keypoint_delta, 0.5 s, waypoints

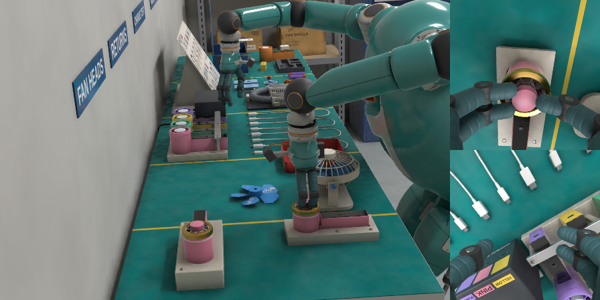R -7 545 1955, 1 100 0, -48 0 -88, 70, tips 0 -44 144, 12 43 145, -12 43 145. L 133 585 1240, 1 100 1, -3 -1 100, 19, tips 0 19 129, 12 -16 131, -12 -17 131. Base. Camera 661, -2 34 94, 100 6 0

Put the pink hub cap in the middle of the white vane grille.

R500500500498500496502500504t500500500i500500500m500500500 L500503500500500506500500493t500504500i500496500m500496500
